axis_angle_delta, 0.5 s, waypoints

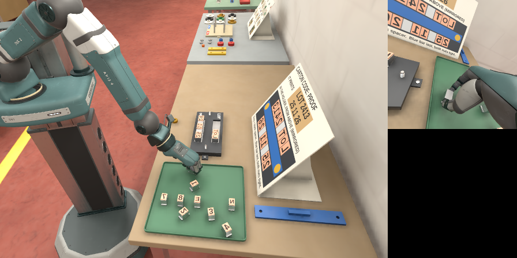R 322 528 28, -15 16 -98, 71 70 0, 11, tips 15 27 125, 15 63 125, 6 44 71. Base. Camera 885 461 671, -77 11 -63, 18 98 -5

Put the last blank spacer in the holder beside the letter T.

position: -0.3 0.2 3.7; rotation: 0.71 0.58 0.39 0.3; gripper: 0.0; thumb: 0.1 0.4 -0.1; index: 0.1 -0.3 -0.1; middle: 0.0 0.0 0.0
base: 0.0 0.0 0.0
